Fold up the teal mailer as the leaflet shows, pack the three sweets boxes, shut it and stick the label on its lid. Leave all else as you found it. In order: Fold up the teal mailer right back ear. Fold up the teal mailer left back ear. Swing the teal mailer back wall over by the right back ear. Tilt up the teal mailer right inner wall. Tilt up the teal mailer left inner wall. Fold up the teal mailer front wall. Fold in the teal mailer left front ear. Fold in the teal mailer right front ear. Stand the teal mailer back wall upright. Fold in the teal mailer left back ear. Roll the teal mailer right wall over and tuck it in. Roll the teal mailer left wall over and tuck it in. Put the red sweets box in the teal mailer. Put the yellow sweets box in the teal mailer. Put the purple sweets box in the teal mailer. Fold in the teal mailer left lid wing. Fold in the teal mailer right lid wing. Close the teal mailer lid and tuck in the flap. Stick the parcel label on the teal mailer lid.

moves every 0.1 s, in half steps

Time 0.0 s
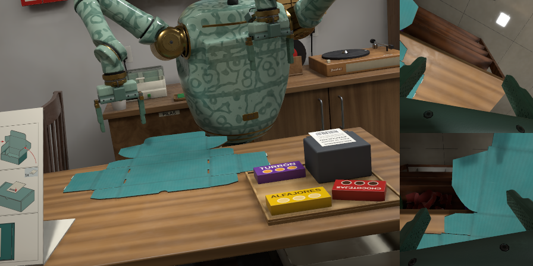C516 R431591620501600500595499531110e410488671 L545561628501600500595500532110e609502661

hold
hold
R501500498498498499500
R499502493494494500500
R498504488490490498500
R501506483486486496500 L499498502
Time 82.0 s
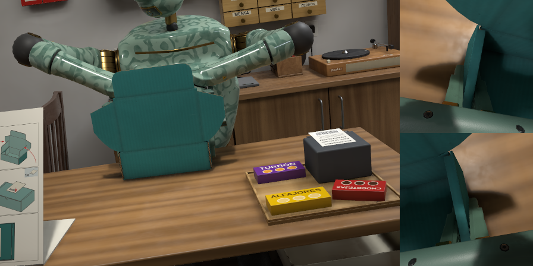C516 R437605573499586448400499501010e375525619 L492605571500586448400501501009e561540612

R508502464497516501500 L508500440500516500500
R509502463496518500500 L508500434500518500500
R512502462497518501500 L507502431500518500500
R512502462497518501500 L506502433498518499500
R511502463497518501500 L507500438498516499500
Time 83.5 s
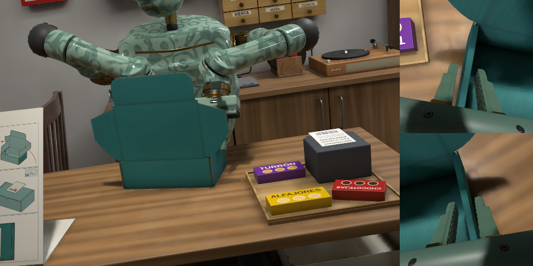C516 R444592566485585449403499526026e388519615 L497592551488586450403502526039e565539614

R483424551511488500500 L535430560509496499500
R452434552519476501500 L557444570514494497500
R434440555523470501500 L568450576519494497500
R433440556526468500500 L569450579519494495500
R433440556526468500500e424488572 L571452578519492495500
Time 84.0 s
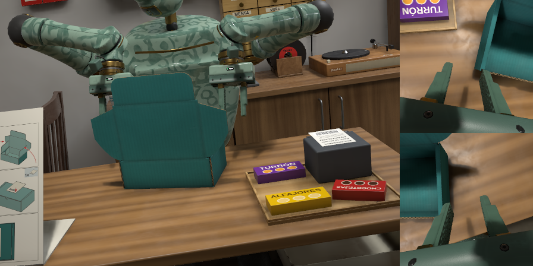C516 R431575579494592462400495504040e371512629 L512577569492592461402501522040e578529625

R432440554524468499500e427502569 L571452578521492496500
R431440556523468497500e431520562 L571452578521492496500
R437444552521468496500e438532550 L571452580519494495500
R457464534514478497500e463522530 L571452578519492495500
Re488510508 L567456574519492495500
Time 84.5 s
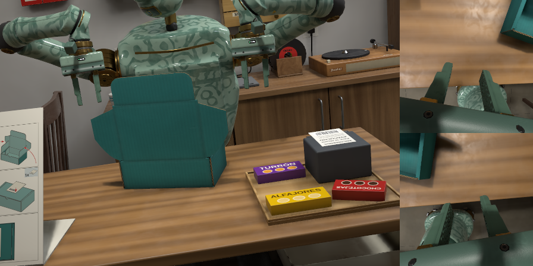C516 R416563590503597477402498480040e355516643 L530565589497597476401500515040e591523640

L543472546
R500500500
L502498505503500499500
hold
hold
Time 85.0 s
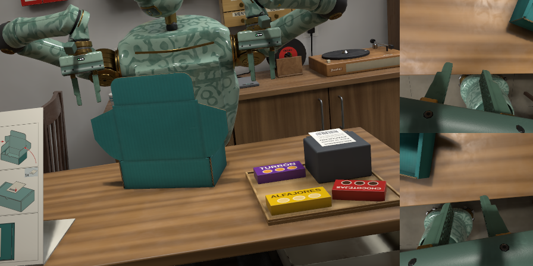C516 R416563590502598478402498480040e354516643 L534563593498598480401501514040e593522645

hold
R499498502 L502498501
R500498504
L503498503
L501498503
hold
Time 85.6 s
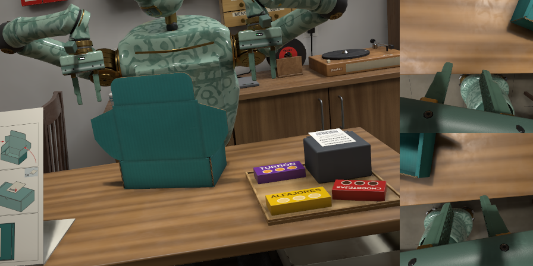C516 R417563590502597478402498480040e354516643 L534563593498598480401501514040e594522645

hold
B501501498
B503507493
B507515484
B512524475
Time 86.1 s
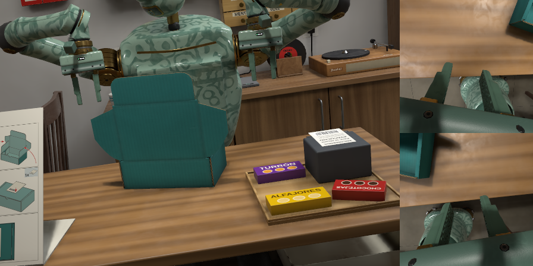C516 R416563590502597478402498482040e356516644 L534562591497598480401501516040e595522642

B517532467
B521539461
B523543456
B525546453
B525546453
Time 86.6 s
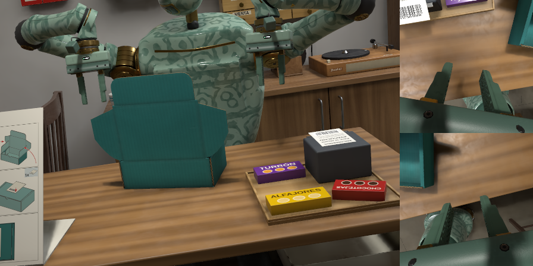C516 R420563588498597478400498498040e367516651 L537562570494598480405501532040e604522614

B524545454
B523542456
R499498502 B520537462
B516530469
B512523477
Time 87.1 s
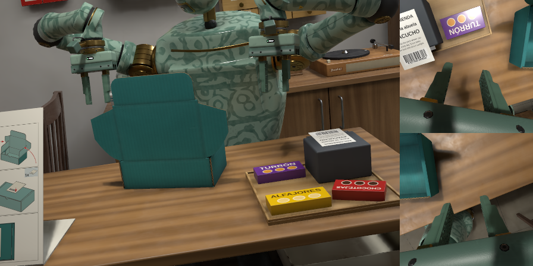C516 R423563586495598478401498512040e380516655 L536563551491598482410500544040e608522584

B507514485
hold
hold
hold
hold
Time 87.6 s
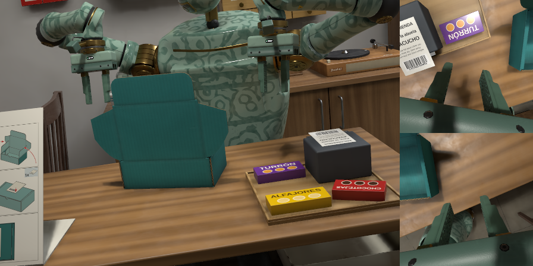C516 R423563586495597478401498514040e382516656 L535562550491598482411501546040e608522579

hold
hold
hold
L521514461500530494528
L543528418504560486500
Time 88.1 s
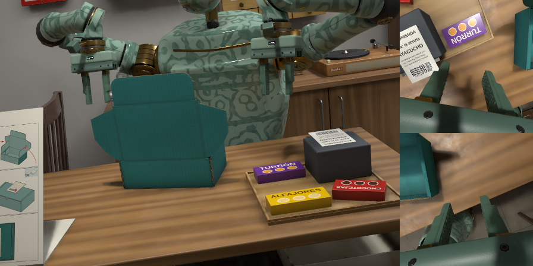C516 R423563586495597478401498514040e382516656 L538564544492598483418503558063e609523579

L556536398504574484500
L555536400504576484500
L555536401504576486500
L555534401504576486500
L555536400503576488500
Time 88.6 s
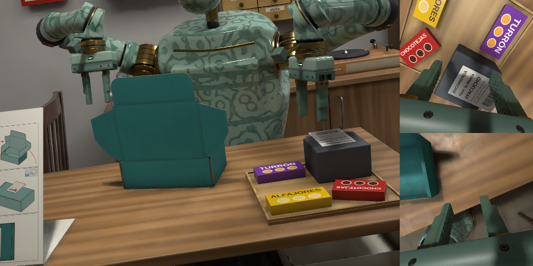C516 R423563586495597478401498514040e382516656 L552574518496600493473505596068e605526575

L555536400505576489500
L555534400506578492500
L552538402506574492500
L539558428505556493500
L524574454502536496500
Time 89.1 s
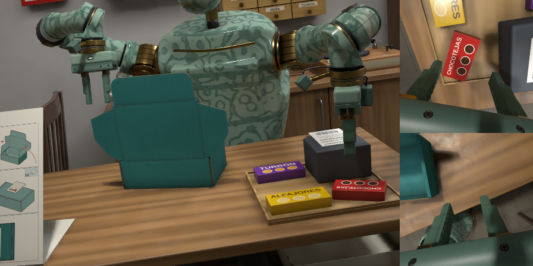C516 R423563586495597478401498514040e382516656 L565586496500600501532499595068e589531565

L514554478499518497500
hold
hold
hold
L501542498
